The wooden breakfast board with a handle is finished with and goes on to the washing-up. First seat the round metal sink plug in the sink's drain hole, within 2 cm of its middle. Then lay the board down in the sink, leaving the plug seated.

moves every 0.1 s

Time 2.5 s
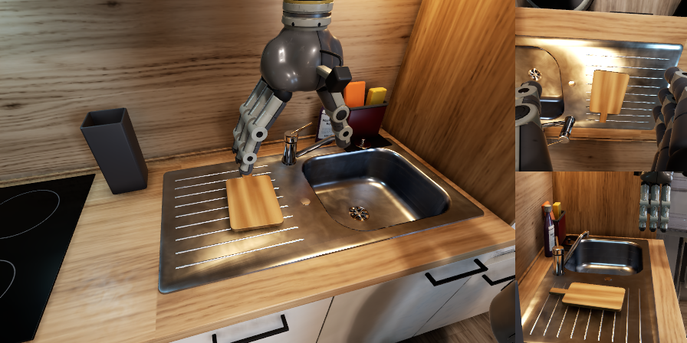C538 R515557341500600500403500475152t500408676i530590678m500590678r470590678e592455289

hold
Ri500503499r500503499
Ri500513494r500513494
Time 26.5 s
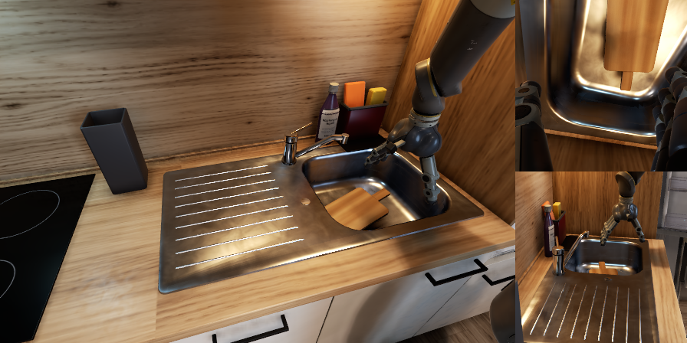C538 R599613387509599505455499589152t500407676i530591678m500590678r470590678e571474317

hold
hold
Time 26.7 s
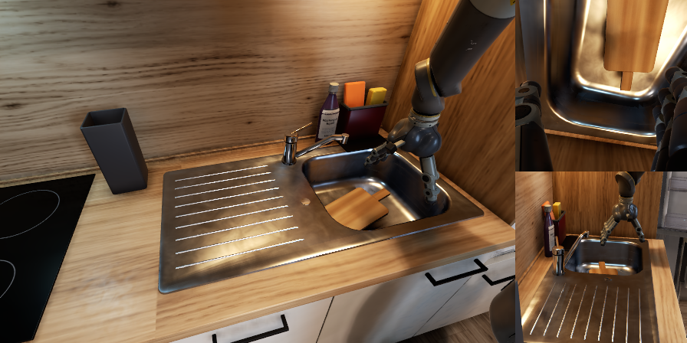C538 R599613387509599505455499589152t500407676i530591678m500590678r470590678e571474317

hold
hold
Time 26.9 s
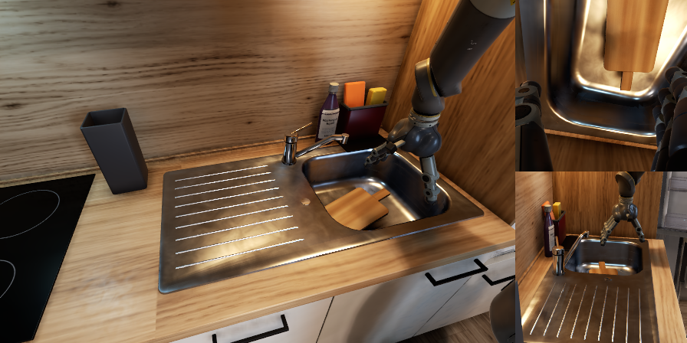C538 R599613387509599505455499589152t500407676i530591678m500590678r470590678e571474317

hold
hold
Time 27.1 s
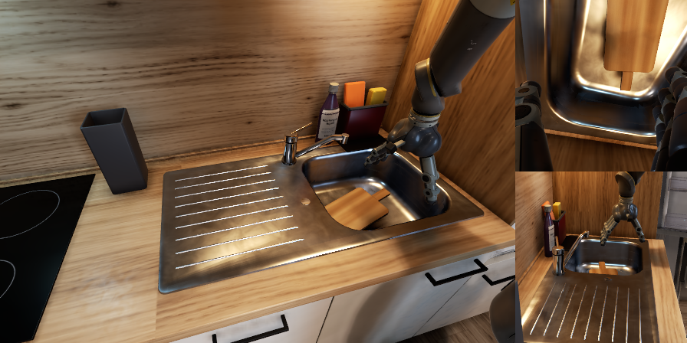C538 R599613387509599505455499589152t500407676i530591678m500590678r470590678e571474317

done
